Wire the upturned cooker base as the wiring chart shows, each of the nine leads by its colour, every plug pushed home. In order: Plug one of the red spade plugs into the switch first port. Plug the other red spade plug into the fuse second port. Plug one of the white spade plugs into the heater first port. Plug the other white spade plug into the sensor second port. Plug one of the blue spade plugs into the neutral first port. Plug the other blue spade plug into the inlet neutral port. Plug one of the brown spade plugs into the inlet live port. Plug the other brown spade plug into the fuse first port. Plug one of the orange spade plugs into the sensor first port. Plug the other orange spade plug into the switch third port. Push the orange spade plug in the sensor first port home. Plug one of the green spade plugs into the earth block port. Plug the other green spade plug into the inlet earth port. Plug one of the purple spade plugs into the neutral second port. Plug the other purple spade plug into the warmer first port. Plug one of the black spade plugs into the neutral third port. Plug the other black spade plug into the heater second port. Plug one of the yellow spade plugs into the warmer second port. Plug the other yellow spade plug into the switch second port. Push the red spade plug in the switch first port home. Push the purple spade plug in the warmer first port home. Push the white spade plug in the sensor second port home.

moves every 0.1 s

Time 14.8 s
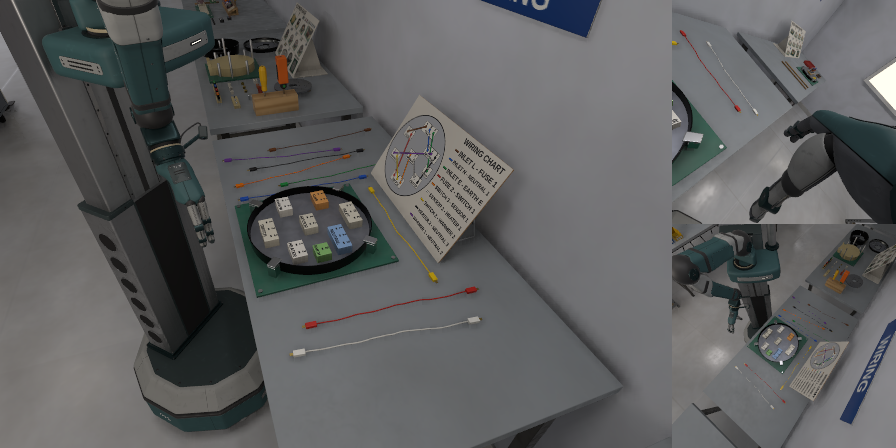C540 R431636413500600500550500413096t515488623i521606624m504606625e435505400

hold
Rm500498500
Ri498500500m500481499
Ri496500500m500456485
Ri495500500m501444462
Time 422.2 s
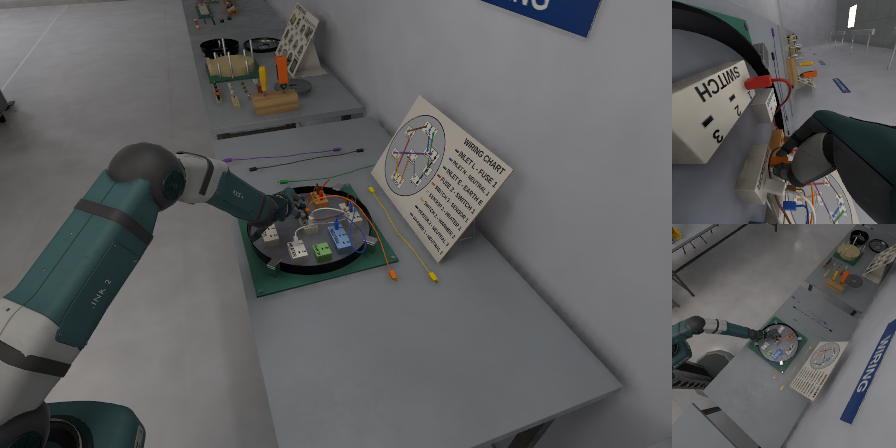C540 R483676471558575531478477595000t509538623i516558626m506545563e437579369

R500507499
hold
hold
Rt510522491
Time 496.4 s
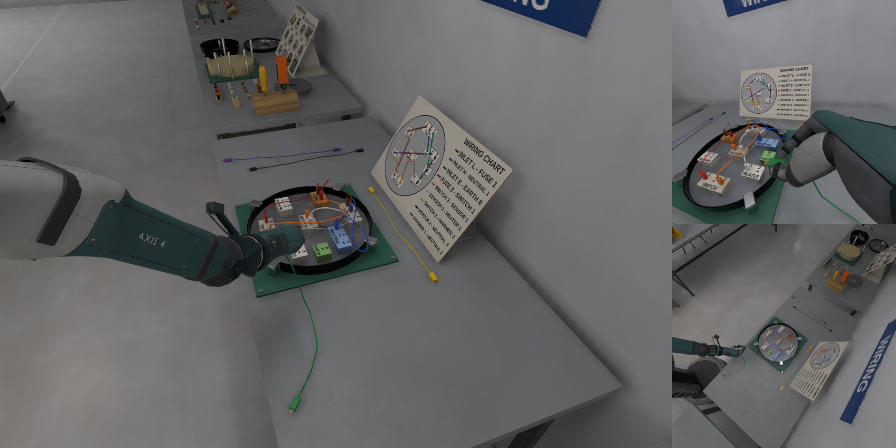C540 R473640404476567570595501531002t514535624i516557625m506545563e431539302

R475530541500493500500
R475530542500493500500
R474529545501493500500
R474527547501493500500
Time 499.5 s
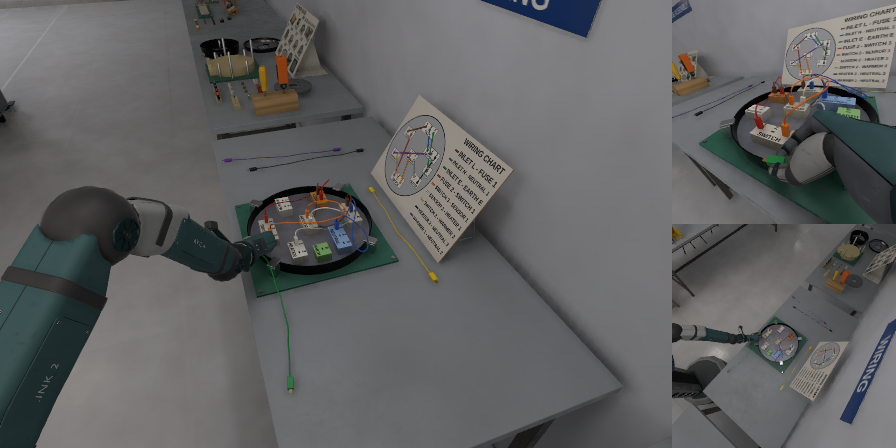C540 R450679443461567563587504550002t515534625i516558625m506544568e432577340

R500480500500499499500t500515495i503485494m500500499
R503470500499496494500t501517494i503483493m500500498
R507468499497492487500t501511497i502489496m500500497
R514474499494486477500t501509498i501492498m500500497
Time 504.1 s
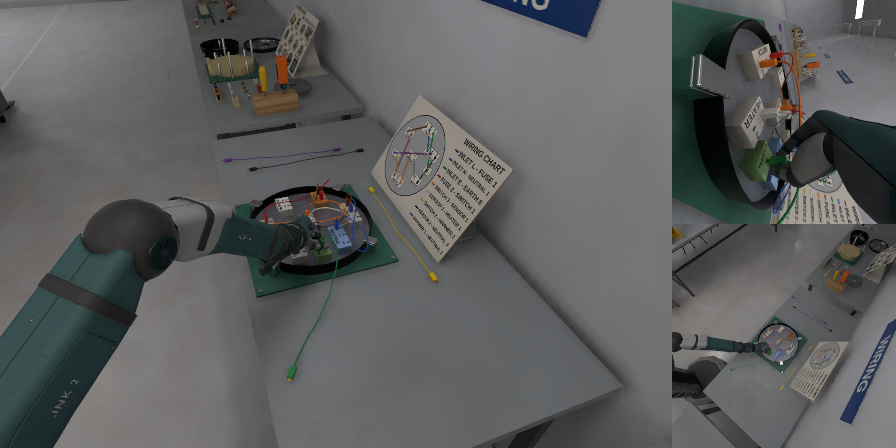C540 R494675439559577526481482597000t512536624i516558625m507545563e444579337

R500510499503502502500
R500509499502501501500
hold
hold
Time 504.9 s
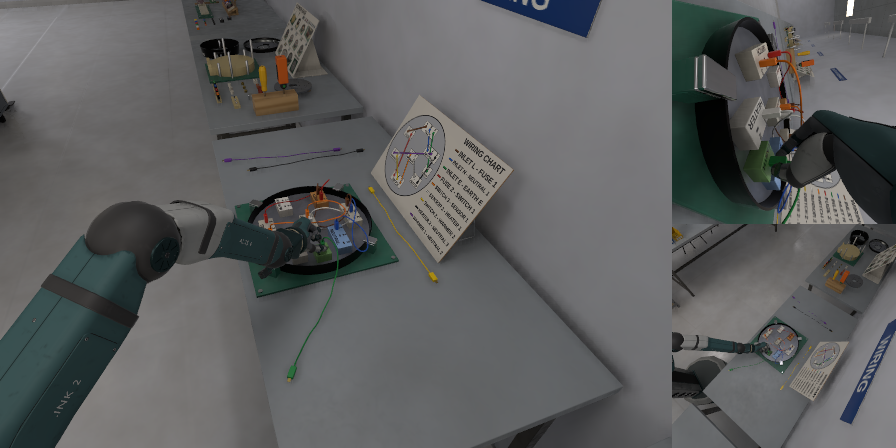C540 R494676439558577527483478596001t512536623i516558625m507545563e445580337

R500500500t500498500i500502500
R499499500t500496500i499504500
R496495499500500501500t501493500i499507499m500500502
R492488498t502492500i499508499m500498506
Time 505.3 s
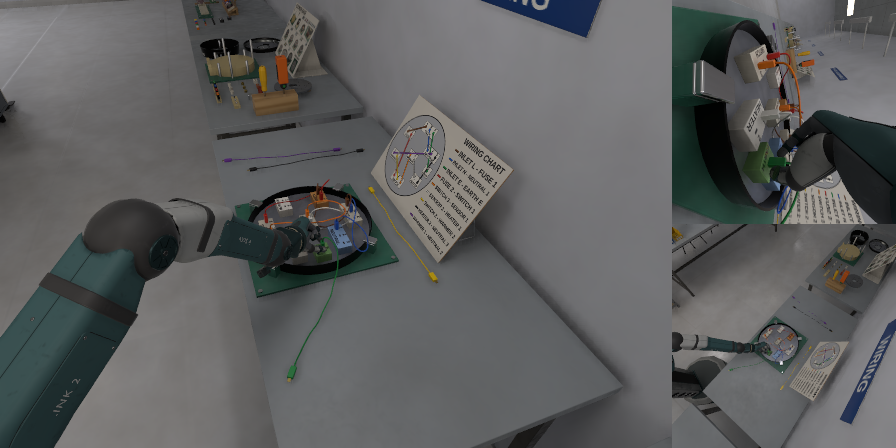C540 R493674438557577527484478596009t513530624i515564625m507545564e444579337

R487476496500499501500t502495501i499505500m500499505
R485466492499498501500t502498501m500499507
R492464483492498500500i500500501m500501504
R503470472483498500500m499501504
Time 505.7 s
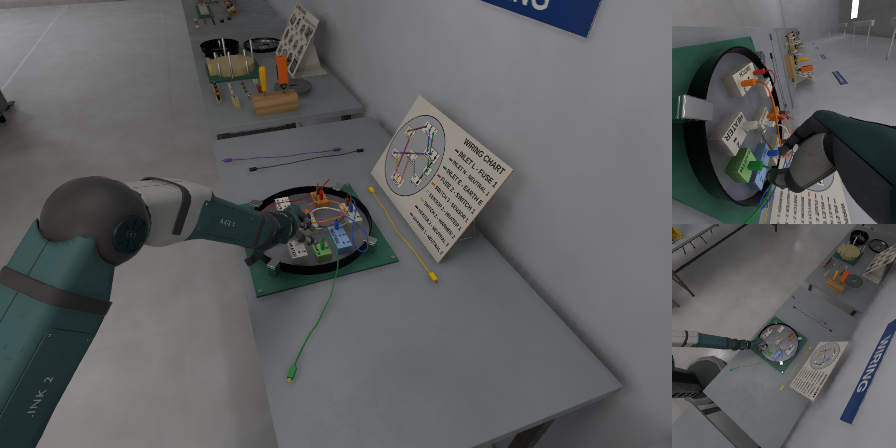C540 R489662433556579523481485597014t515527625i515568626m507544571e441568332

R514481460474497502500m499500502
R521490449468496503500m500500502
R521495443466494504500
R518496441467493506500m500500502
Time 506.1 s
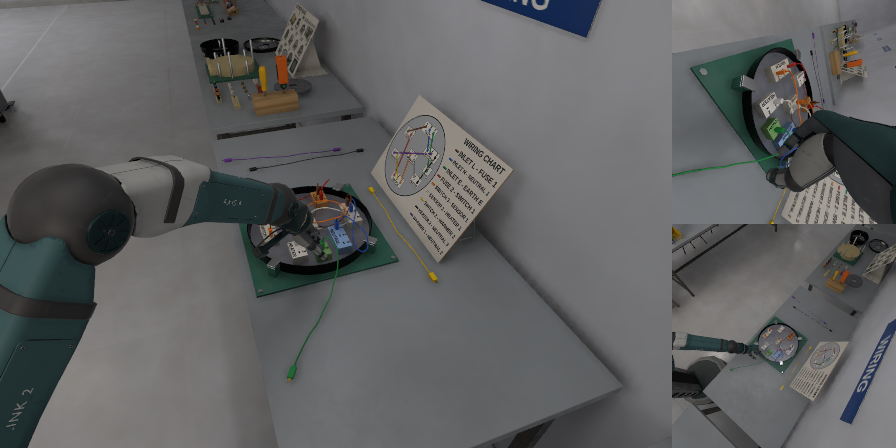C540 R495658411553585492474525593014t515527625i515567626m507544573e442559324

R514497439468493508500
R512497438470493510500
R509498438471492512500
R506498438472491515500
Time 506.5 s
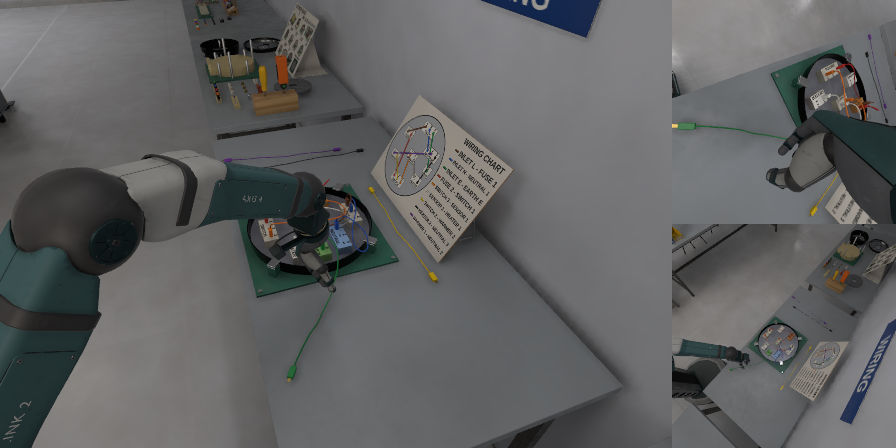C540 R499657386543582463458554573014t515527625i515567626m506544574e447558320

R502499437472491517500
R500499437473490519500
R497499437474490522500
R495498439476491525500
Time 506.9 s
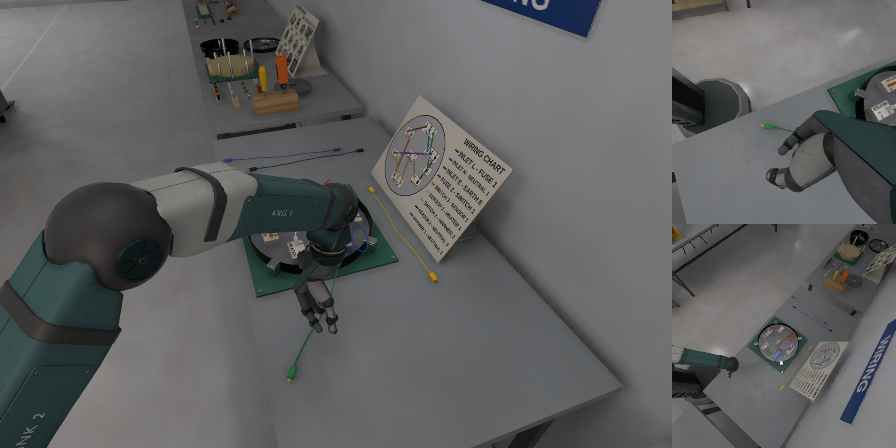C540 R498656359529575440433560544014t515527625i515567626m506544574e453560318

R494499440476491528500
R493499442478491531500
R493499446480492534500
R493499452482494535500
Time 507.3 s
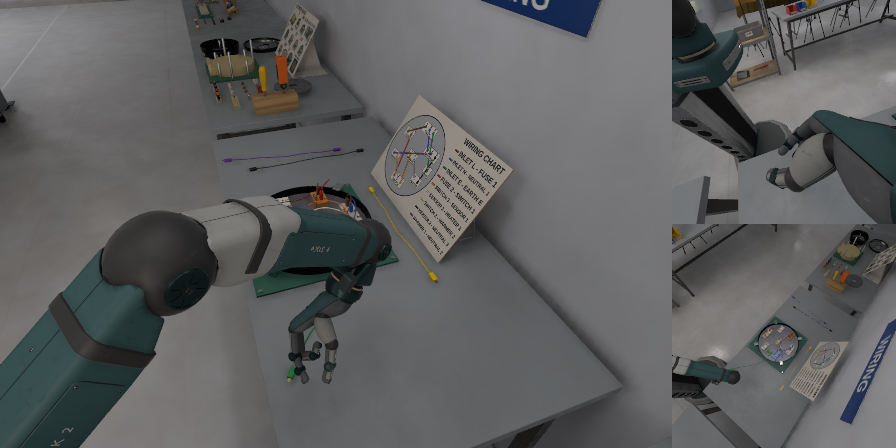C540 R494654335507563423408534520014t515527625i515567626m506544574e462568317

R496499464486496530500
R498500476490498523500
R499500487494499513500
hold
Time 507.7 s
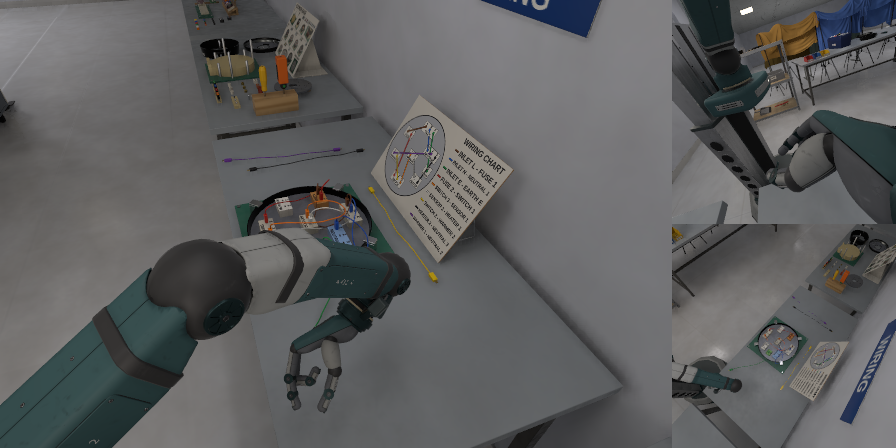C540 R493654326493554416402509515014t515527625i515567626m506544574e470577317

R499500500
hold
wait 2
R500500500500500500500
hold
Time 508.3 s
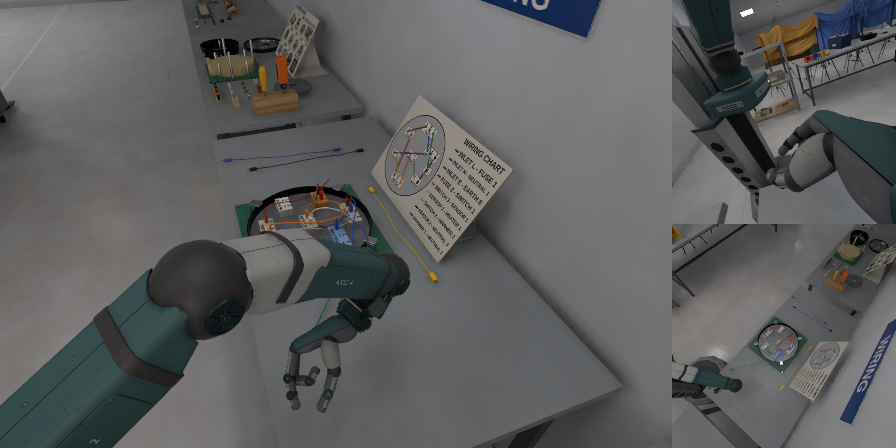C540 R493654326493554416401509515014t515527625i515567626m506544574e470577318

B507500501
B519500504
B533500507
B546500510
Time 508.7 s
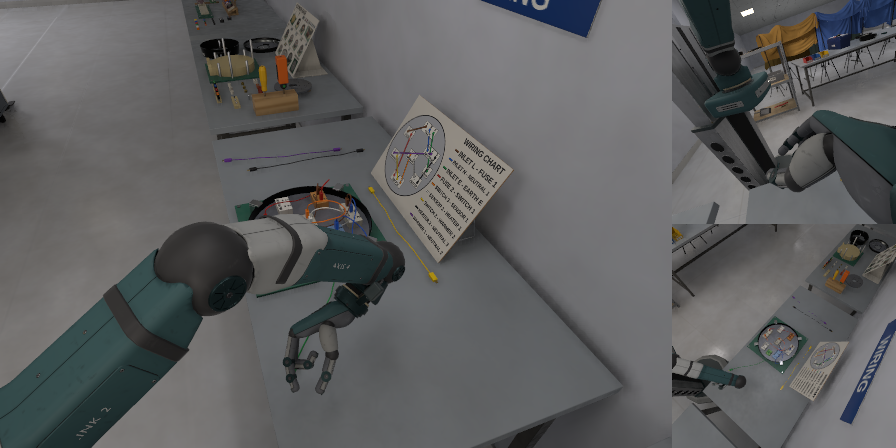C540 R492654336493554416401509514014t515527625i515567626m506544574e469577325

B556501512
B562501514
B565501514
B566501512
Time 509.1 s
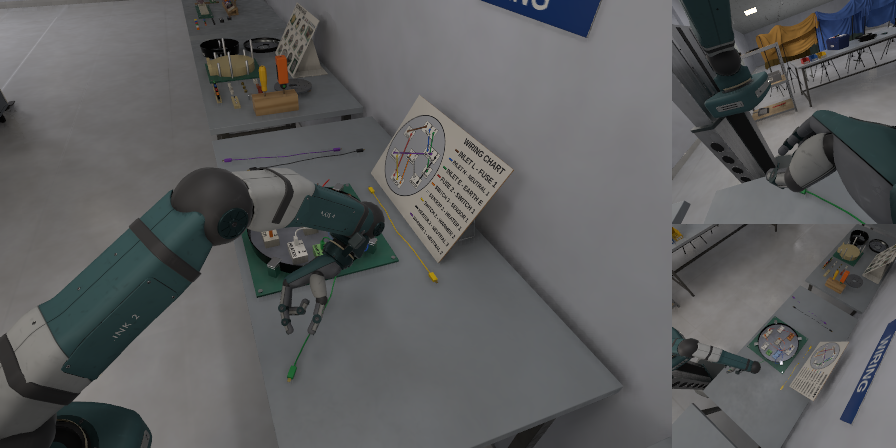C540 R487654364497554416401509510014t515527625i515567626m506544574e465577351

B563501512
B556501511
B546501509
B534500506
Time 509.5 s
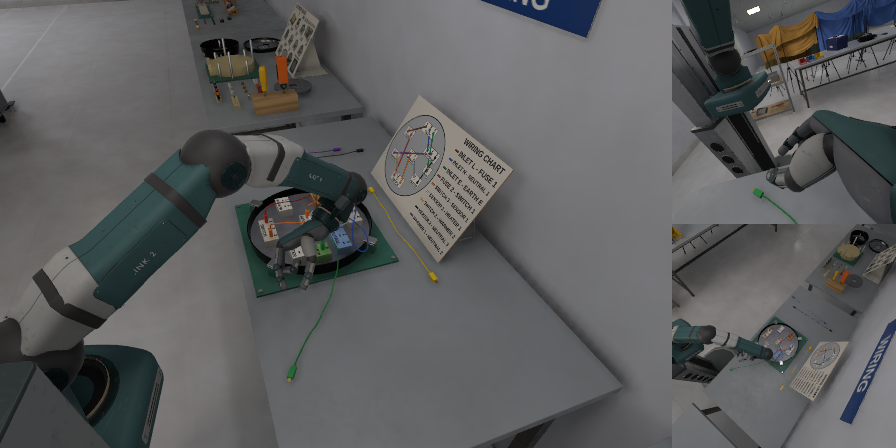C540 R482654389500554416401509506014t515527625i515567626m506544574e460577376

B521500503
hold
hold
hold
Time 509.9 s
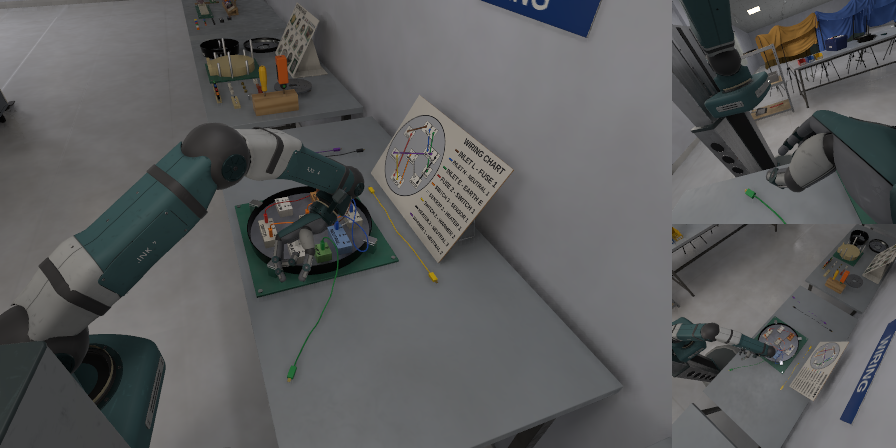C540 R481654392500554416401509506014t515527625i515567626m506544574e458577382

hold
hold
R502507491499502501500
R505516481498504502500
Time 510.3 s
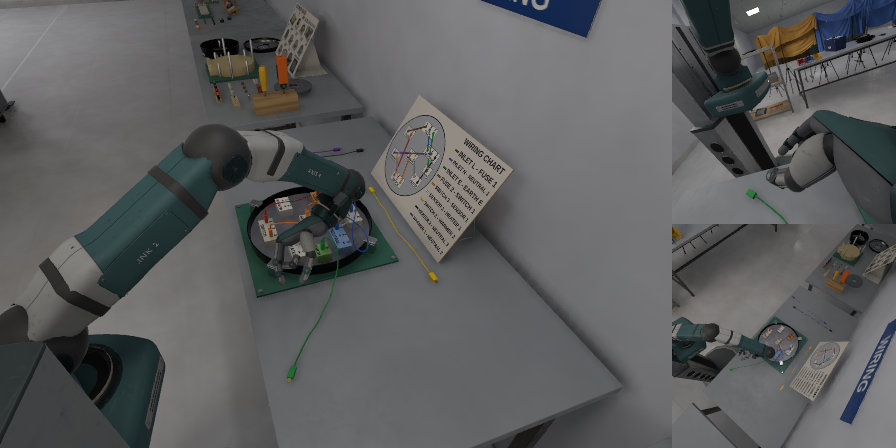C540 R481656390498553415401508508014t515527625i515567626m506544574e459578381

R507528469497508504500
R508537462496510505500
R507541458496511505500
R505541460496510505500
